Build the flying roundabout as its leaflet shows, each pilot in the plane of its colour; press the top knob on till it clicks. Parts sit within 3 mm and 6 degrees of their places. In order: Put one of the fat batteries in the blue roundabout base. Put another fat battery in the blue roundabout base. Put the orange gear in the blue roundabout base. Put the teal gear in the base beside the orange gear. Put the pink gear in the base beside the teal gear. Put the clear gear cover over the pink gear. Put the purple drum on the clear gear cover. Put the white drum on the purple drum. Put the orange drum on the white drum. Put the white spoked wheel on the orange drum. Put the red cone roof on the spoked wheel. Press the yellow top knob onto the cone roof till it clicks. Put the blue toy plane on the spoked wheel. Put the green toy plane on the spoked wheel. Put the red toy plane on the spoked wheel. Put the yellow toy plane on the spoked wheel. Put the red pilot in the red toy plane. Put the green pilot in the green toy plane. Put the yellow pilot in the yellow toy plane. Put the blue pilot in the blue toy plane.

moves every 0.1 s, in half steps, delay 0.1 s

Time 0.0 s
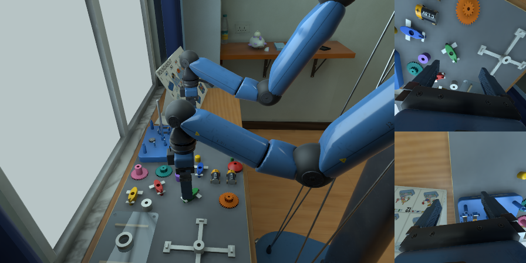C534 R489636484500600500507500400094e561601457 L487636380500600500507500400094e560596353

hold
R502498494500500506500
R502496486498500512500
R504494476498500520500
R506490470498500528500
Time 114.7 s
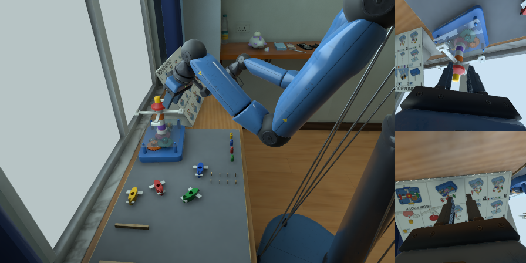C534 R507638543425566502498500400030e612605490 L472606448459585533436500423034e551601396

L532532466502534500500
L532532466502536502500
L532532466502536502500
L530532466500536500500
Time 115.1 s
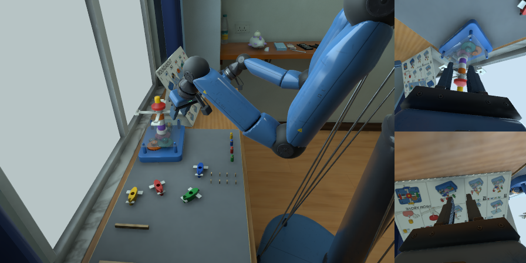C534 R507638543425566502498500400030e612605490 L479613441469584544418500443034e559605388

L530534464500536500500
L530538464502536500500
L530540464502536500500
L530544464502536500500
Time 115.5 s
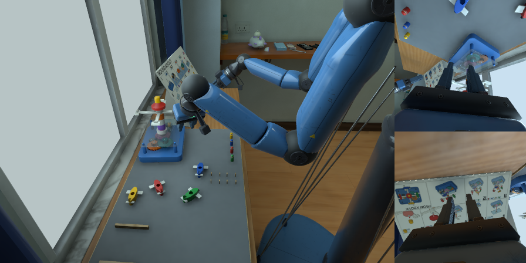C534 R507638543425566502498500400030e612605490 L486621433482584552405500468034e564607382

L530550464502536500500
L530554462502534500500
L530560462502534500500
L526560466502532500500
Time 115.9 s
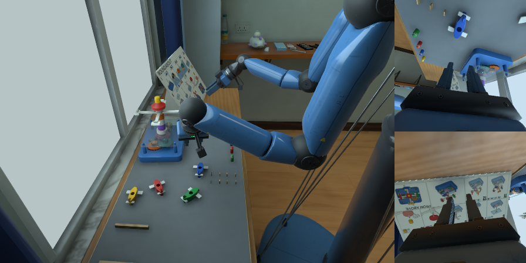C534 R507638543425566502498500400030e612605490 L493634424499582557400500498034e570608379

L522558472500528500500
L516546482500518500500
L510530490500508500500
L504514496
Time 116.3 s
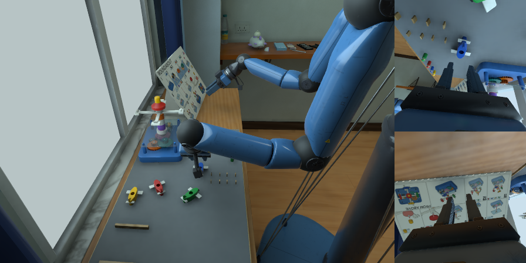C534 R507638543425566502498500400030e612605490 L496644419507582557401500512034e571608378

hold
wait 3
L500500500
L498500500
hold
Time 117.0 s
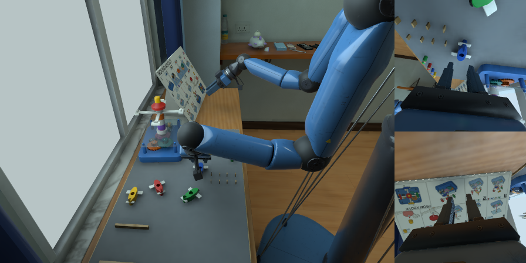C534 R507638543425566502498500400030e612605490 L497645419507582557401500512034e571608378

hold
hold
L502512500
L504526500
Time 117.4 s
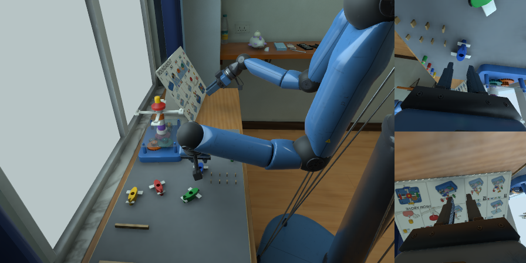C534 R507638543425566502498500400030e612605490 L496645419507582557401500512034e571608378

L502534500
L502538498
L500534498
L500526500500500502466
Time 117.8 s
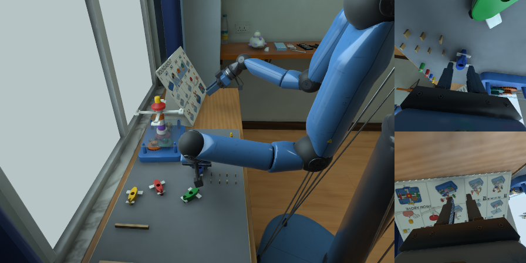C534 R507638543425566502498500400030e612605490 L497653419508582557401500512034e572608378

L500514500
L502506500
hold
hold
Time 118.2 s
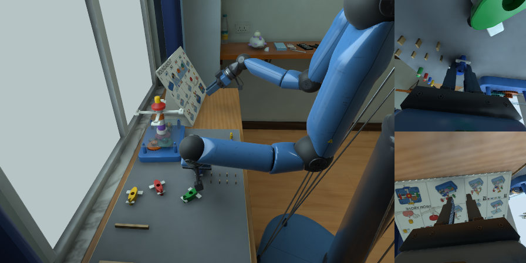C534 R507638543425566502498500400030e612605490 L497656419507582557401499512021e572608378

hold
L500482500
L498460502
L494436518500498500500
L492420536
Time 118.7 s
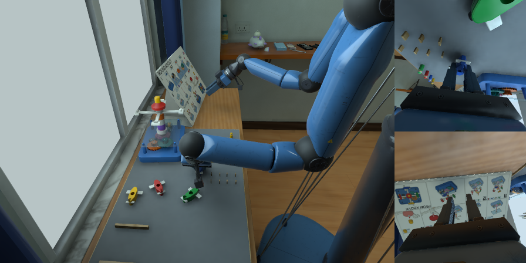C534 R507638543425566502498500400030e612605490 L497650420507582557401500512021e572608378

L488414548500498500500
L484416556502496498500
L480418560
L478420562502498500500
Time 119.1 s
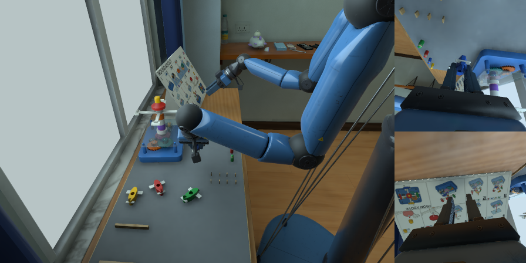C534 R507638543425566502498500400030e612605490 L494634429505582557400500510021e566607380

L478422564502496500500
L476426566502496500500
L470434570502494502500
L464446574502494500500
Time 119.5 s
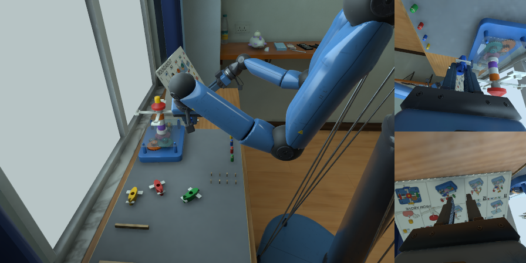C534 R507638543425566502498500400030e612605490 L488615445503582558400500507021e552603388

L462464570500494500500
L464480560500494502500
L478498540500494502500
L488510518
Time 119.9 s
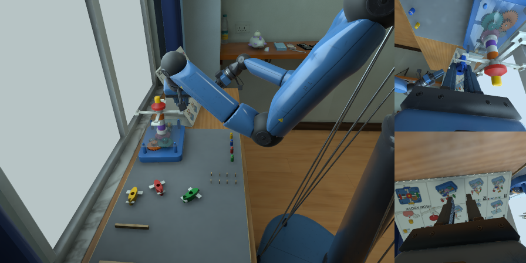C534 R507638543425566502498500400030e612605490 L481608459501582558400499503021e544598395

L498510504
L500504500
hold
hold
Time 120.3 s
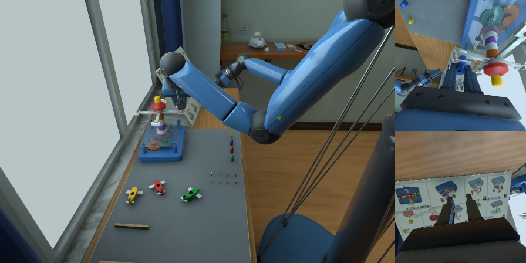C534 R507638543425566502498500400030e612605490 L480610461500582558400499501021e544598396

L500508498
L502516498
L502516498502500500500
L500514498
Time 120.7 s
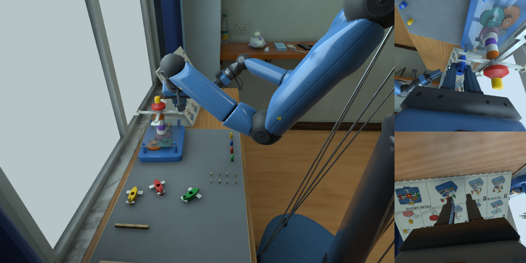C534 R507638543425566502498500400030e612605490 L480612461500582558400499501021e545599395

L500512498
L500510500
hold
hold
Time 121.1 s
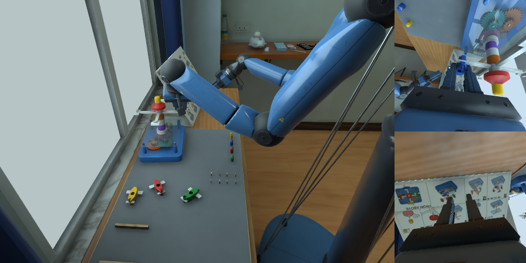C534 R507638543425566502498500400030e612605490 L480614461500581558400499501021e546599395

hold
hold
L500500502500498500510
L500500502500498500508
hold
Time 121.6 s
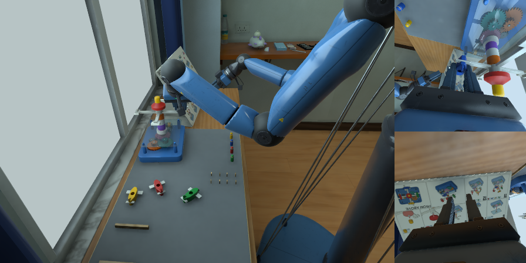C534 R507638543425566502498500400030e612605490 L480615461500581558400499501021e546599395

L500498500
hold
hold
hold
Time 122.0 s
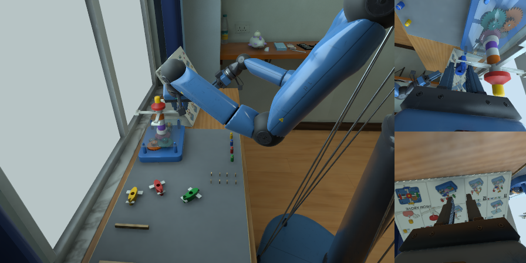C534 R507638543425566502498500400030e612605490 L480615461499581558400499500029e546599395

hold
L500482500
L500466498500498500500
L500462488500488500500
L500468478498478500500
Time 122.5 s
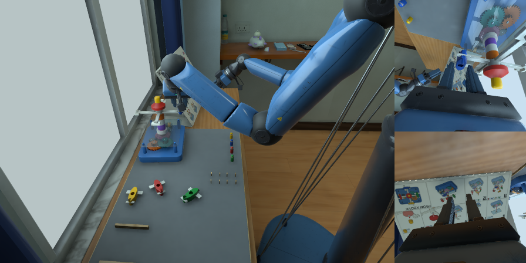C534 R507638543425566502498500400030e612605490 L480610461498581558400499498029e545599395

L500480470498470498500
L498490466498466498504
L498496464498464500500
L498500464498464500500
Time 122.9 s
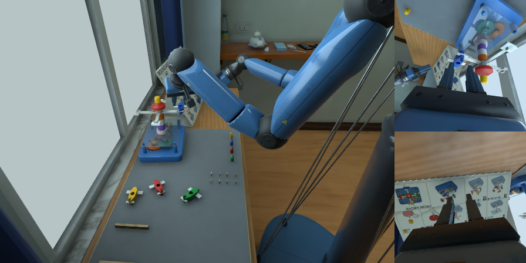C534 R507638543425566502498500400030e612605490 L479606454485582555403499475029e548600393

L498504464498464498500
L498506464498464498500
L500508464496466500500
L502510462496466498500
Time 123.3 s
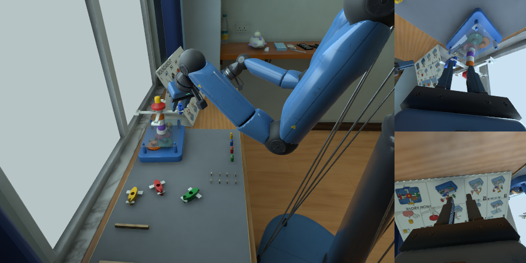C534 R507638543425566502498500400030e612605490 L479607445470583547415499447033e556604389

L502510462498464498500
L502512462498464498500
L504516460498464498500
L504516460498464498500
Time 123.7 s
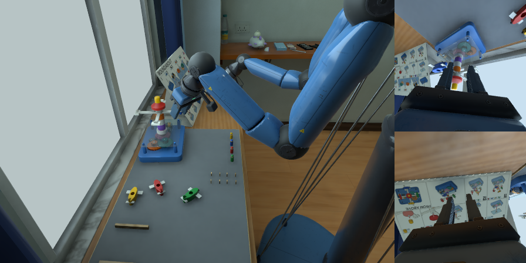C534 R507638543425566502498500400030e612605490 L479609437461584537430500428033e560605387

L506518460498466498500
L506520460498466498500
L504522460498464496500
L504520460498464496500
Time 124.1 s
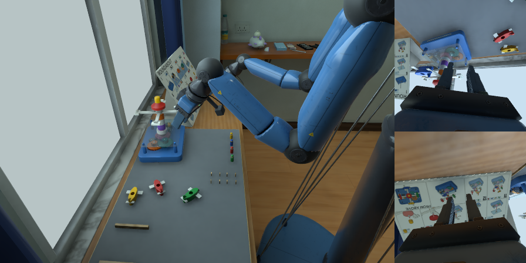C534 R507638543425566502498500400030e612605490 L480614429454585525452500412033e567607385

L506520458498464498500
L506522458498464498500
L506524458498466496500
L506526458498466496500
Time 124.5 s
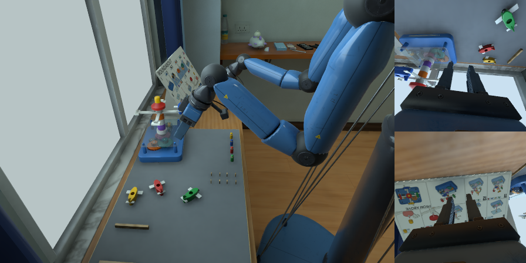C534 R507638543425566502498500400030e612605490 L481619418452587509481500402033e572608382

L506526458500464498500
L506526458500464498500
L508528458500464496500
L508528460500464496500
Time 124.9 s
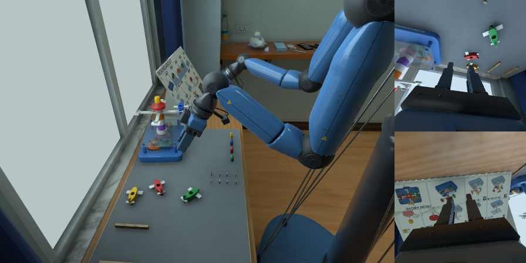C534 R507638543425566502498500400030e612605490 L482625410453588497505500400033e575608381

L508528458500464498500
L510528458500464498500
L510530458500466496500
L510530458502466496500
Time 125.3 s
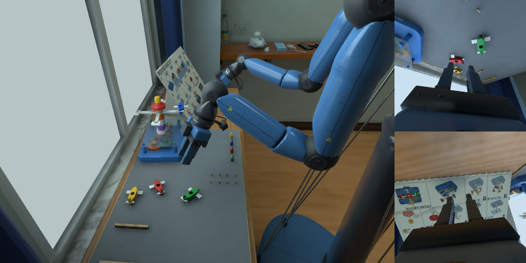C534 R507638543425566502498500400030e612605490 L484632400458589484535500406033e577609379

L510532458502464498500
L510534460500464498500
L510536462500466498500
L510536464502470498500
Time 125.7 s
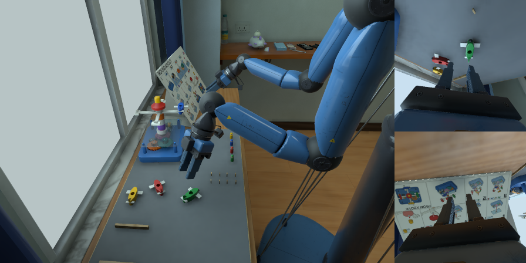C534 R507638543425566502498500400030e612605490 L486639392464590475556500417033e578609378

L506532474502478498500
L504524488500488500500
L502512496
hold
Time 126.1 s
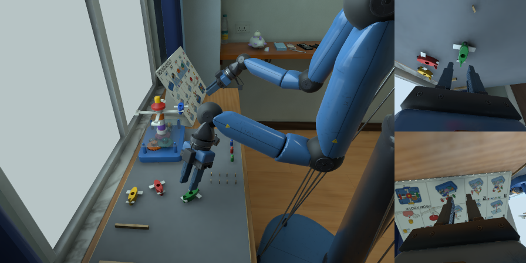C534 R507638543425566502498500400030e612605490 L487645387469591471567500426033e579609378

L500500500500500500500
hold
L500502500
L500512498500498500500
L502524498
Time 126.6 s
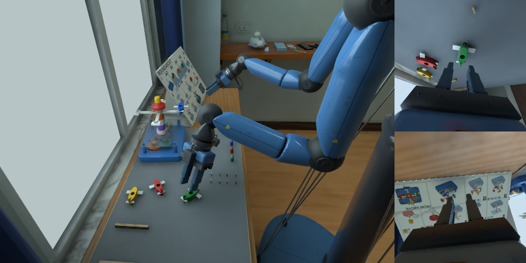C534 R507638543425566502498500400030e612605490 L487646387469591471568500426033e580609378

L502532500
L502538500
L502534500
L502526500500500500466
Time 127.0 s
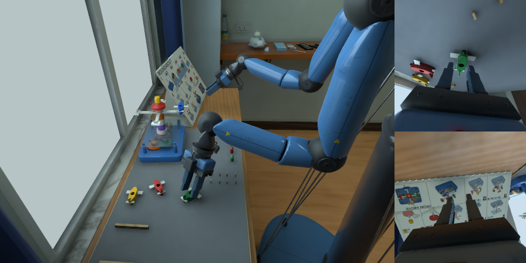C534 R507638543425566502498500400030e612605490 L488653387469591471568500427033e581609377

L500514500
L500506500
hold
hold
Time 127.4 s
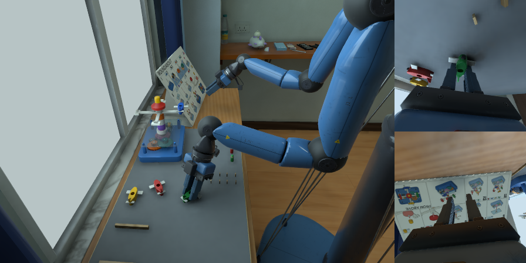C534 R507638543425566502498500400030e612605490 L488656387469590471568500427022e581609377

hold
L500482500
L498462504500502500500
L486442520500508500500
L474432538500516500500
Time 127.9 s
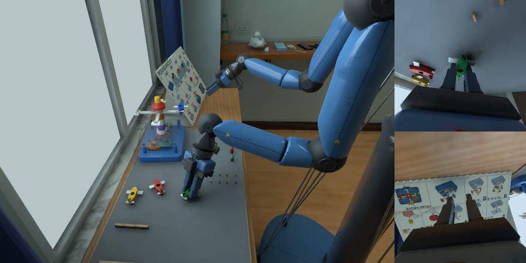C534 R507638543425566502498500400030e612605490 L488652387469591471568500426021e581609377

L464430552500524498500
L458432562500528498500
L456434568502530500500
L456434568502530500500
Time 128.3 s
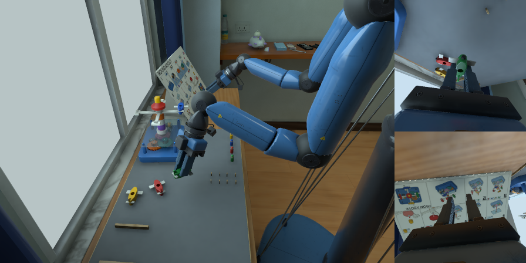C534 R507638543425566502498500400030e612605490 L480637398465591477555499416021e571608382

L458436566500530500500
L458438568500530500500
L456440572500530500500
L457444576500530500500
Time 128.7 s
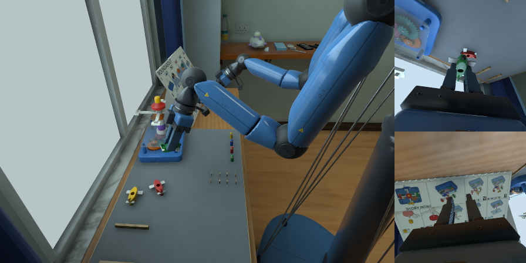C534 R507638543425566502498500400030e612605490 L471623413461591485534500406021e558605389

L457448578500530502500
L456452574502530502500
L462464566502528500500
L470476552500524500500
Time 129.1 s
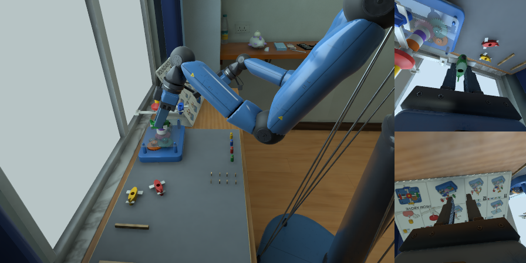C534 R507638543425566502498500400030e612605490 L461612430458591495512500401021e546598398

L480494534500516502500
L490506518502508502500
L496506506
L500502500500500500500
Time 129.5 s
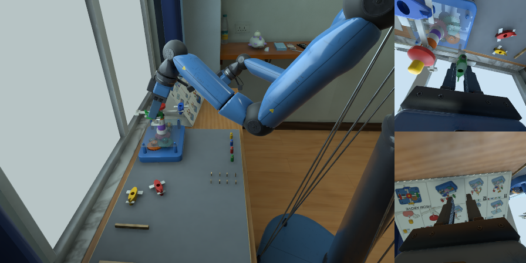C534 R507638543425566502498500400030e612605490 L457610439457590500499500400021e542595402

hold
hold
L500508500
L500516500
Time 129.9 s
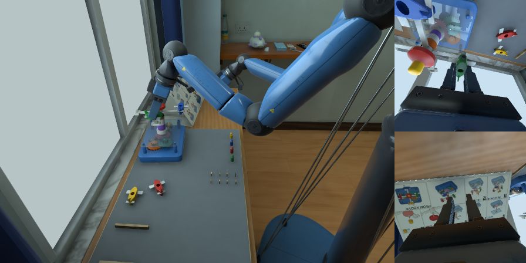C534 R507638543425566502498500400030e612605490 L456610439457590500499500400021e542595402

L500518500500500502500
L502516500
L502512500
L500508500
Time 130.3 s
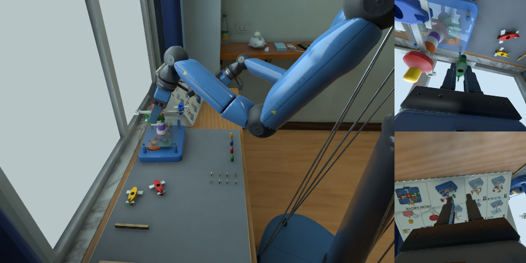C534 R507638543425566502498500400030e612605490 L456614439457590500499500400021e543596401

L500504500
hold
hold
L500500500500500500510
L500500500500500500508
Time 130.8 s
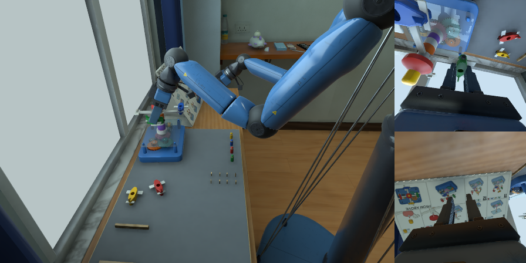C534 R507638543425566502498500400030e612605490 L456615439457590500499500400021e544596401

L500498500
hold
hold
hold
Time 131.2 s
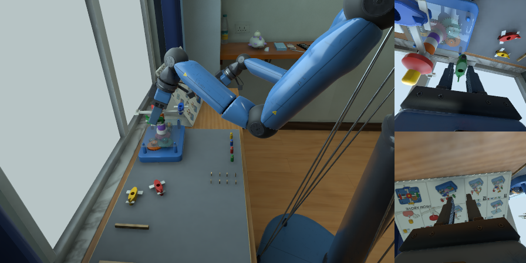C534 R507638543425566502498500400030e612605490 L456615439457590500499500400030e543596401

hold
hold
L500480498
L500462496500502500500
L502460488500512500500
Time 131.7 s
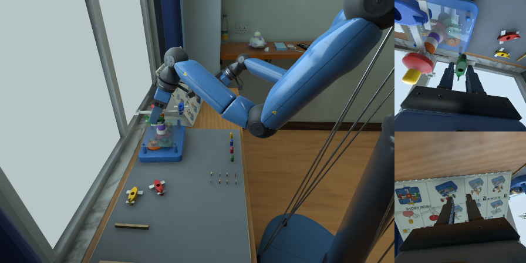C534 R507638543425566502498500400030e612605490 L456613439457590500499500400029e543596401

L502468476500522500500
L502482466500530500500
L502498460500536500504
L504510458500538500500
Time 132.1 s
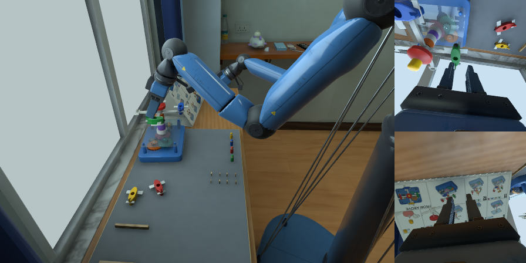C534 R507638543425566502498500400030e612605490 L457607434457590507484500401029e542596398

L504518456500538498500
L506530454500536498500
L506540450500536498500
L508548448500538500500
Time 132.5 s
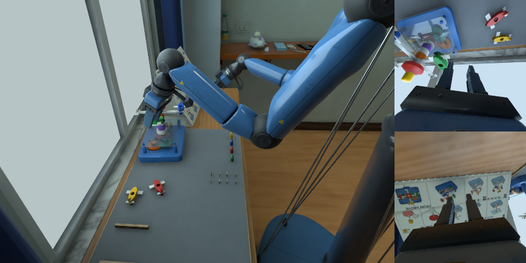C534 R507638543425566502498500400030e612605490 L457611424462590519456500410033e544599390

L508554446500538500500
L508558444500536500500
L508562446500536500500
L508566450498538500500
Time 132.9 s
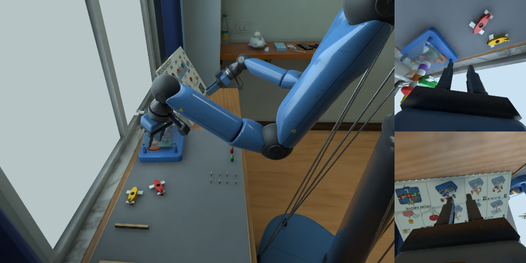C534 R507638543425566502498500400030e612605490 L459624411470590530430500429033e550603381

L508566452498536500500
L506566456500534500500
L506562462500530500500
L504548476498518500500
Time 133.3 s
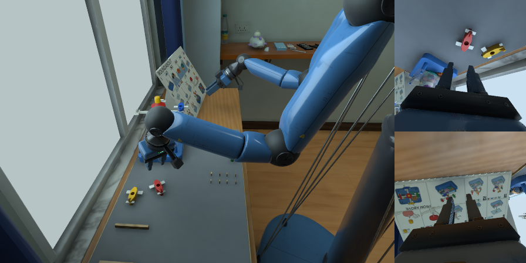C534 R507638543425566502498500400030e612605490 L460637402478591536415500448033e551603378

L502532488498508500500
L502516496500504500500
hold
hold
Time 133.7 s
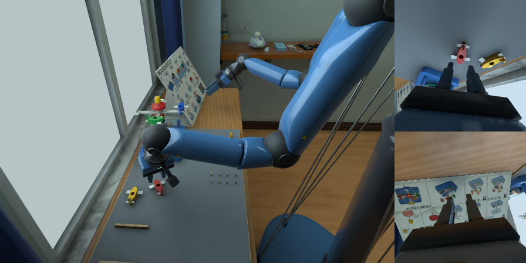C534 R507638543425566502498500400030e612605490 L461645399482591538410500456033e551603377

L502512498500498500500
L502526498500496500500
L502536498498496500500
L502538498
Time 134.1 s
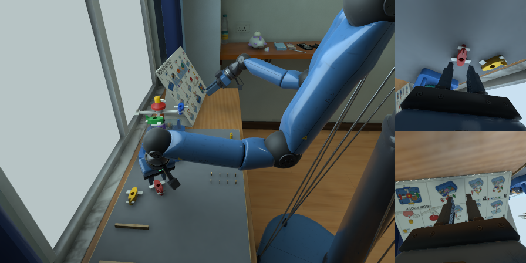C534 R507638543425566502498500400030e612605490 L461648398481591538411501455033e552603377

L500532500500498502500
L500524500500498502467
L502516500500500500500
L500506500
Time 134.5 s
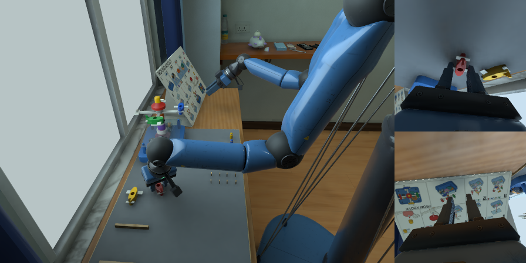C534 R507638543425566502498500400030e612605490 L461655398480591537411500454033e553604377

hold
hold
hold
hold
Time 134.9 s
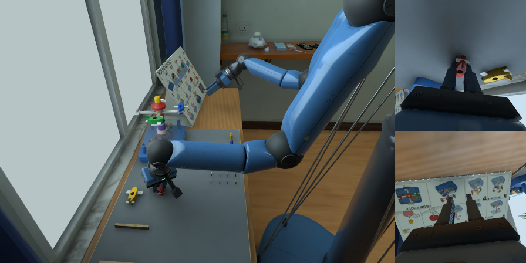C534 R507638543425566502498500400030e612605490 L461656398480591537411500454021e553604377

hold
L500478500
L500454504500498500500
L498430516502490500500
L496412530502482500500
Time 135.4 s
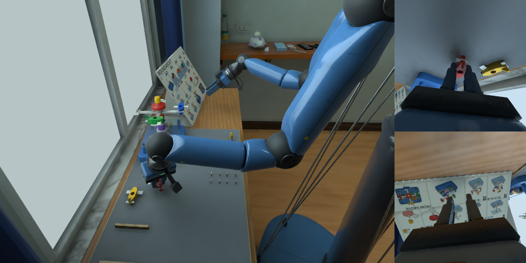C534 R507638543425566502498500400030e612605490 L461650399480591537412500452021e553604377

L494406544502478502500
L492406552502474502500
L490408556502470502500
L490412558502470502500
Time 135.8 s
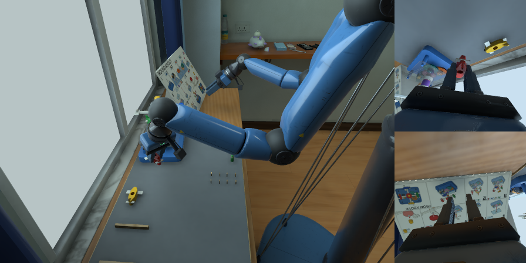C534 R507638543425566502498500400030e612605490 L459626410471590533424499435021e550603381

L492418564504470502500
L492420568504468502500
L492424572502468500500
L493432580500468500500
